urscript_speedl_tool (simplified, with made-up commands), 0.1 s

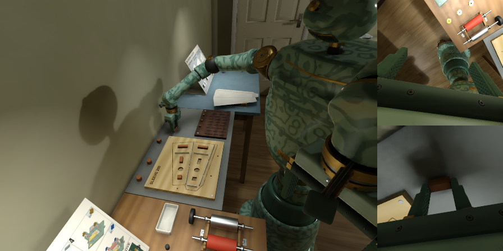R -145 738 964, 0 100 0, 44 0 90, 37. L 176 319 157, 0 100 0, -43 0 90, 110. Base. Camera 762, -5 60 80, 100 8 0

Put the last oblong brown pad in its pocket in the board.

right: speedl(in_tool([-0.004, -0.001, -0.097, 0.00, 0.00, 0.00]), a=5)
right: rq_move(254)
left: speedl(in_tool([0.000, 0.000, 0.000, 0.00, 0.00, 0.00]), a=5)
left: rq_move(0)
set_base([0.000, 0.000, 0.00])
